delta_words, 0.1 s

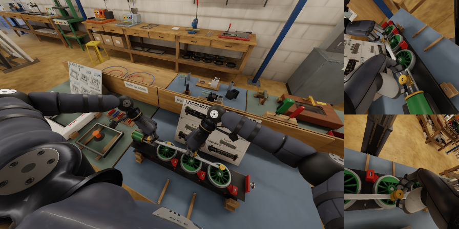R 108 538 237, 1 100 0, -79 1 -61, 17, tips 14 30 124, 24 64 124, 6 62 125, -10 41 57, -21 41 52. L -121 539 317, 0 100 0, -89 0 46, 17, tips 15 -31 124, 24 -64 125, 6 -64 125, -10 -41 56, -22 -41 51. Base. Camera 720, 0 74 67, 100 0 0

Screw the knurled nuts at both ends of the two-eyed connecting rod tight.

R near 1 cw 25 close 15t503515496i499494498m500495498r499501500l500501500 L near 1 cw 25 close 15t501487496i499506498m500506498r500498499l500500500 B500500500
